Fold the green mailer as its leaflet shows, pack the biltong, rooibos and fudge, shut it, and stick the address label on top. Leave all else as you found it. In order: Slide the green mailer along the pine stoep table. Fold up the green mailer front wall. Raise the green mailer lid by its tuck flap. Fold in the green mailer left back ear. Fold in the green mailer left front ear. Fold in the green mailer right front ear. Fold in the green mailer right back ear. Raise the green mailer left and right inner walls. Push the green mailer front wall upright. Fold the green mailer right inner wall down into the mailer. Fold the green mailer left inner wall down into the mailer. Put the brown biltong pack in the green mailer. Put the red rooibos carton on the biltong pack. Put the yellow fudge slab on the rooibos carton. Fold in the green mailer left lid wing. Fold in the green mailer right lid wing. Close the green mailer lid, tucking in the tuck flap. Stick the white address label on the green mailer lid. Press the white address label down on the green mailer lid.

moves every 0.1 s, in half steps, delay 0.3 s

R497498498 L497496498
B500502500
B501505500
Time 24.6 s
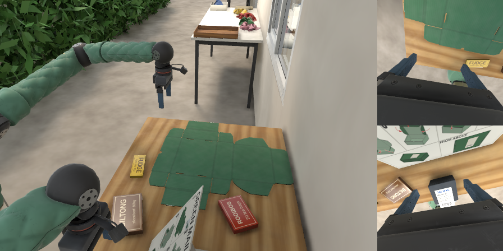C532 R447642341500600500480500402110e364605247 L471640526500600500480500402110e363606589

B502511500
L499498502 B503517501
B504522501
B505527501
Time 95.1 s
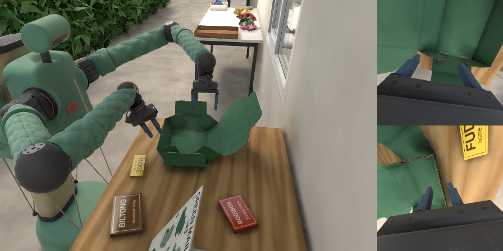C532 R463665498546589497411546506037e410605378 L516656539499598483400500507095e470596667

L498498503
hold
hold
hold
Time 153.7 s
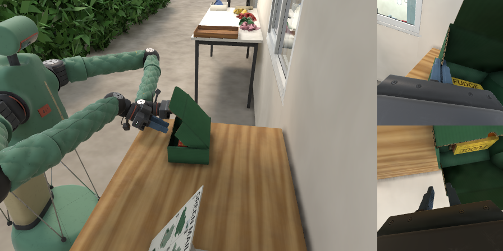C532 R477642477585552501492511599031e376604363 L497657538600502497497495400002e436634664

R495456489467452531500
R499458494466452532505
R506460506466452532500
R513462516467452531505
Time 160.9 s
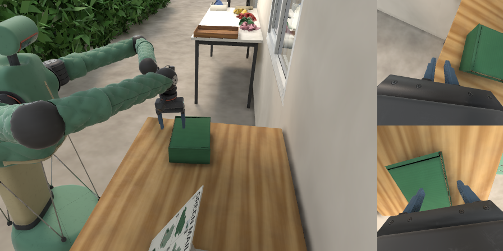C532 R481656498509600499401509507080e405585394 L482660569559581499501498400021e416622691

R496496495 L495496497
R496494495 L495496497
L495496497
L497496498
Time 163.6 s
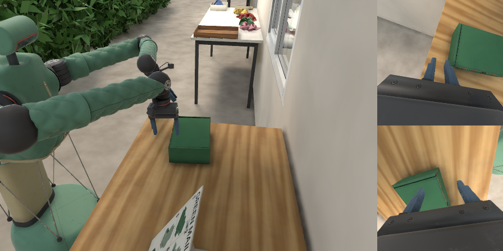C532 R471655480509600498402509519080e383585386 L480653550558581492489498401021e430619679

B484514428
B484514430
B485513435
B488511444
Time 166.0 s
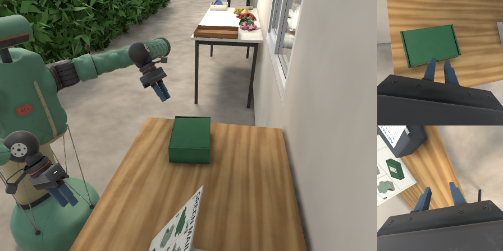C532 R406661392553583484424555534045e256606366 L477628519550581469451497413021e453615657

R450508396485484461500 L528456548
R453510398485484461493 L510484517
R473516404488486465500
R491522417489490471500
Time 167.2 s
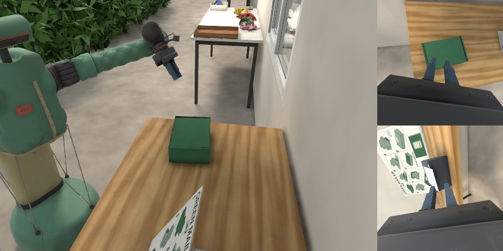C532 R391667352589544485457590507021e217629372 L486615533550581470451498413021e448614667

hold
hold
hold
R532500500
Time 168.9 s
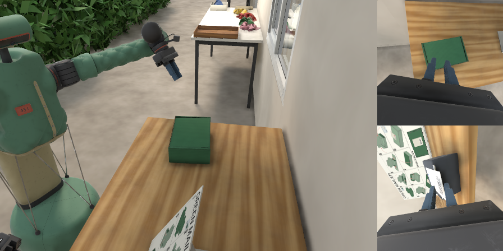C532 R407668350589544485457590508006e233624367 L486615533550581470451498413021e448614668

R493500503
R491488503
R485462504
R477434506
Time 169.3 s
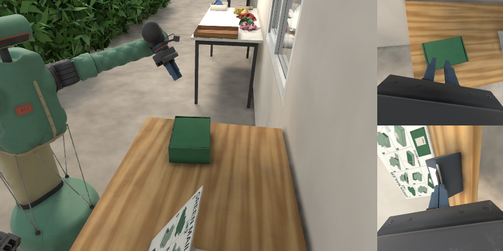C532 R407666350590542484459591507000e233625367 L487615533550581470451498413021e448614668

R478424507
R484430506499500502500e498480503
R491458503
hold
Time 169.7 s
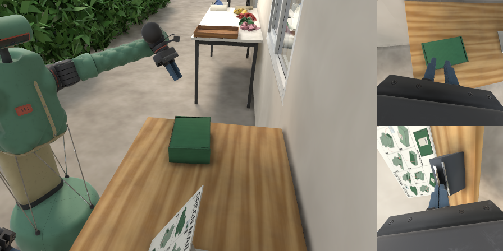C532 R404657351589543484457590508000e228623368 L486615533550581470451498413021e448614668

hold
hold
hold
hold
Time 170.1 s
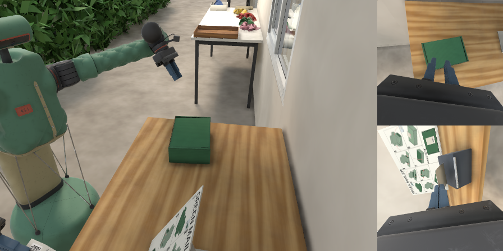C532 R402651351588544484456590508000e227621369 L487615533550581470451498413021e448615667

R498494503
hold
hold
hold
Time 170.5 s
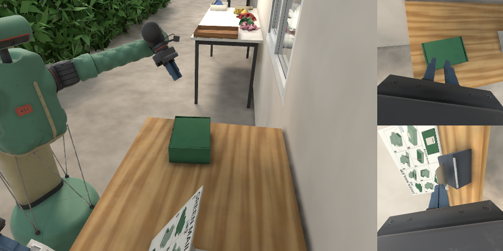C532 R402651351588544484457590508000e227621369 L486615533550581470451498413021e448615667

R521494543
R545492584500498500500
R557492601e575478486
R556492603501498503500e577476487
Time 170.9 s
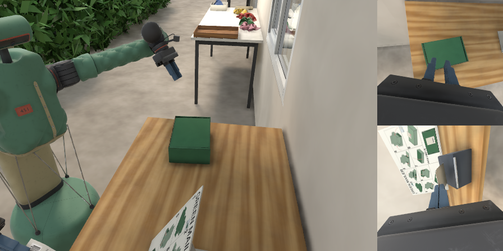C532 R402650352588544484457590508000e229621369 L486615533550581470451498413021e448615668

R552492601e578480488
R552492601500498500500e584486490
R554490599500498500500e588484492
R555492600e594486494
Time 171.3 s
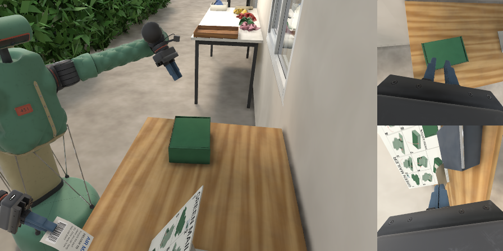C532 R415649373588545486455589507000e242617366 L487615533550581470451498413021e448614667

R555490600499496502500e596482497
R552492601e597484500
R552492598500498500500e599486504
R554492599502498501500e605486509
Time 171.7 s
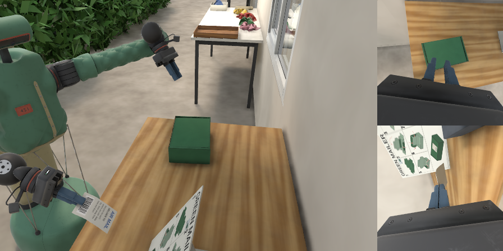C532 R427648393588546486455589507000e260613364 L487615533550581470451498413021e448614668

R554492599e608488512
R554492599500498500500e609486518
R551492595500498500500
R552490598499498502500 L496496499
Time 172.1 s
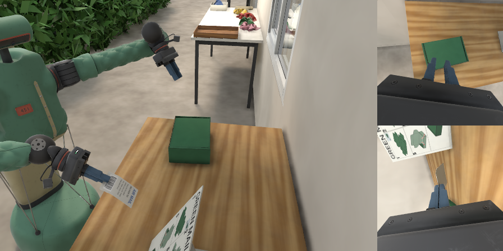C532 R440647415588547488454588506000e281609366 L487615533550581470451498413021e448614668

R551492595499498502500e608486532
R550492597e608486537
R550490597500498500500e604492539
R552492598e605494545
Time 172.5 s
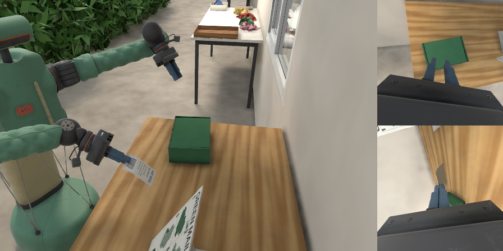C532 R452646436587548489453588505000e303606371 L487615533550581470451498413021e448614668

R551494595502498501500e602490552
R554492599
R550490597500498500500
R552492598500498500500e597496563
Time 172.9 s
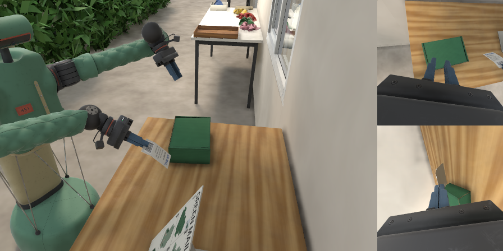C532 R464645456587548490452588505000e325603380 L487615533550581470451498413021e448614668

R552492598500498500500e594492568
R551490595500498500500e590496573 L499502497502504501500
R552492598500498500500e588500577 L511526483513524506500
R551494592500498500500 L529552469524544511503
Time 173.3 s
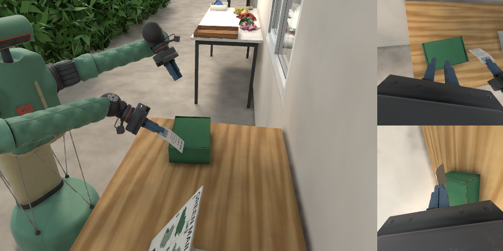C532 R477644477587549492451587505000e344600393 L487615533550581470451497413021e448614667

R551506585502498501500 L536564461530554513500
R546522575502498501500 L536566461532558514500e531508444
R529530543500498500500 L534564465532558514500e532508439
R509534516 L532562466532558514500e535508427
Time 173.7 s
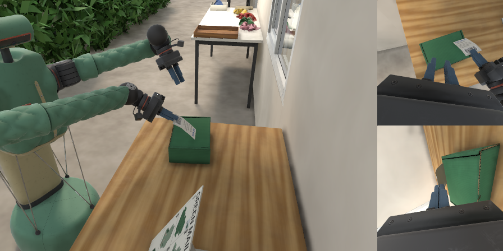C532 R489643498587550493450587504000e361600408 L491623529538587470433504426022e452616661

R491530499 L532562466532556514500e534512424
R484528499 L537564467532556514504e534514417
R481528499 L538566465530556513500e535514405
R480530501 L535570459527552514500e533516402
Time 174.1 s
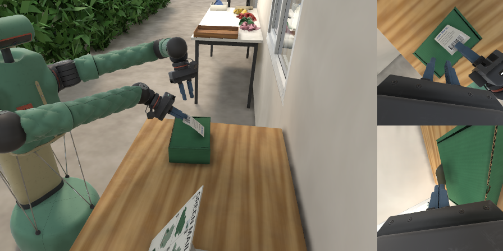C532 R495651506586550494450586504000e367605413 L499638521517596480407509463024e458617648

R480532501 L520576441519536508500e529522404
R484528502 L505576428509518504500
R487524501 L498560450
R490518500500500500510 L498538482
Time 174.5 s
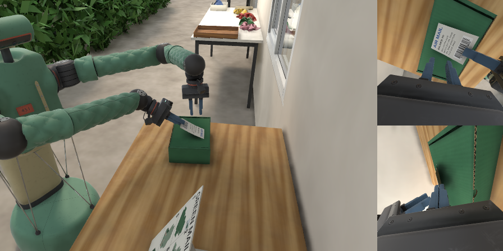C532 R491658506586550494450586504000e367609411 L507654513502600497400502503028e464619630

R494510501 L497524501
L496516502
L496510499
R497496498 L498506499
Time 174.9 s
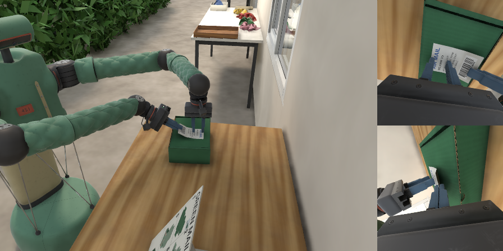C532 R489663506586550494450586504010e367612411 L508666505501600500400501507028e465623624

hold
hold
L497506498500500500500
hold
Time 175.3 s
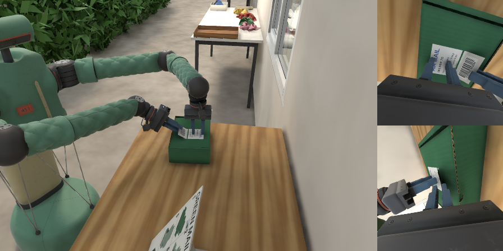C532 R489663506586550494450586504010e367612410 L507668505501600500400501507028e465624624

hold
hold
R498498496
hold
hold
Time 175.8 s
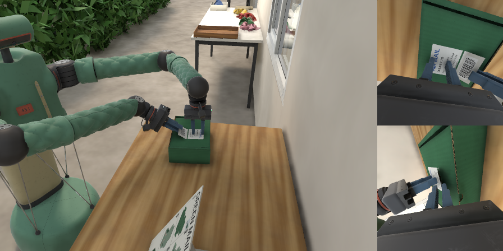C532 R489663506586550494450586504010e367612411 L507668505502600500400502507028e465624624

hold
R486494500
R473494501e494498494
R458490501e491494492
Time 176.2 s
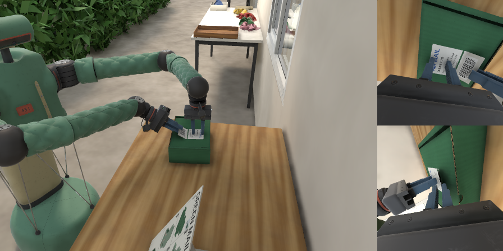C532 R489664506586550494450586504010e367612410 L507668505502600500400502507028e465624624

R448486498499500502520 L497502498500500500520
R435476478499500512500 L497494498
R430466453501500523540 L491482499
R426458442503500528500e440448457 L468478500
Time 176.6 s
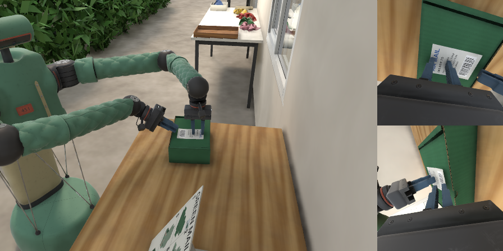C532 R481662506586550494450586503010e364610407 L507668505502600500400502507028e465624624

R423458443503500528532e438448460 L447484503
R423458443501500527500e436454462 L459500504
R429462445501500527500 L484512502
R456476465502500518500 L498516499e503508488
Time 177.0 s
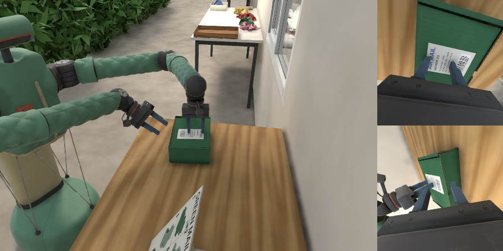C532 R466655495576565495435576505069e350598398 L502666505502600500400502507048e465623626

L500514500e503508488
Le503508488
L497502501500500500480
L497494501
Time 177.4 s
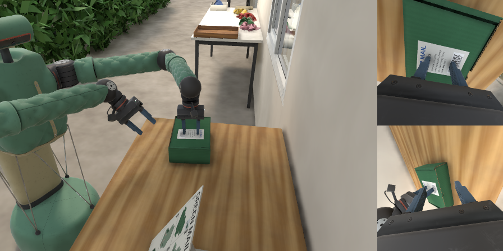C532 R456650488567574496426567505070e341593393 L500668505502600500400502507048e465624627

L493482500
L470478501
L448484501
R496496499 L457500502
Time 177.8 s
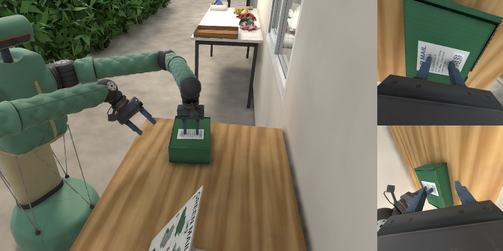C532 R457651488567574496426567505070e341593393 L500667505502600500400502507028e465624627

L483512500e502504494
L496516499e503506488
L498512499
hold
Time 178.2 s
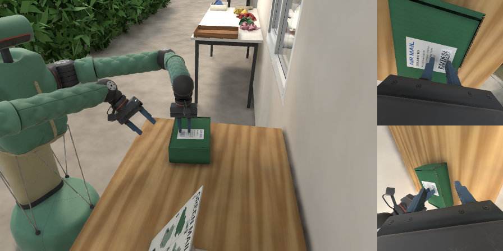C532 R456650488567574495426567505070e341593393 L493667506502600500400502507028e464623629

L496496502499500502505
L493460514
L488420533500500500516
L476412564
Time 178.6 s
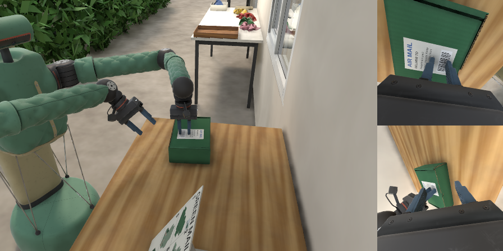C532 R457650488567574496426567505070e341593393 L493668506502600499400502507028e464624629

L465432590500500500512e477484569
L463448605502500501500e471490582
L465452602502500501512e469494578
L463452601e465498580
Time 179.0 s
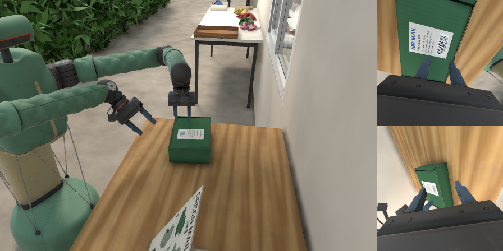C532 R456650488567574496426567505070e341593393 L489653519502600499400502507056e460619641

L462450602500500500512e460502584
L462450602e459504578
L464454599e459504571
L477470562
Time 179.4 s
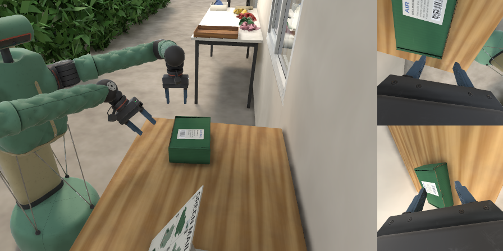C532 R457650488567574496426567505070e341593393 L482644541502600499400502507080e452618660

L491488520
hold
hold
hold
